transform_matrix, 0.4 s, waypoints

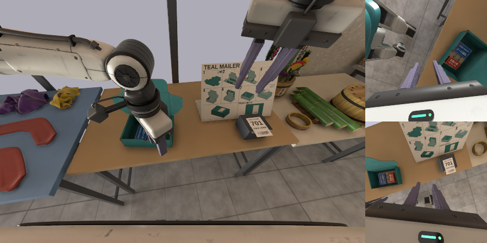R 419 -171 364, 23 -3 -97, -31 -95 -4, 40. L 341 79 191, 0 0 -100, 77 64 0, 46. Base. Head 0 50. Camera 147 0 542, 64 0 -77, 0 -100 0
right matrix: 0.922 -0.311 0.230 0.419 -0.312 -0.949 -0.033 -0.171 0.229 -0.042 -0.973 0.364; gripper: 0.040
left matrix: -0.640 0.768 0.001 0.341 0.768 0.640 -0.003 0.079 -0.003 -0.001 -1.000 0.191; gripper: 0.046
base: 0.000 0.000 0.000
head: 0.001 0.873

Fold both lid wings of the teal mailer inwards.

right matrix: 0.919 0.287 0.270 0.525 0.253 -0.955 0.153 -0.119 0.301 -0.072 -0.951 0.371
left matrix: -0.643 0.766 0.004 0.400 0.766 0.643 0.000 0.148 -0.002 0.003 -1.000 0.259; gripper: 0.037
base: 0.001 0.000 0.000
head: 0.003 0.872
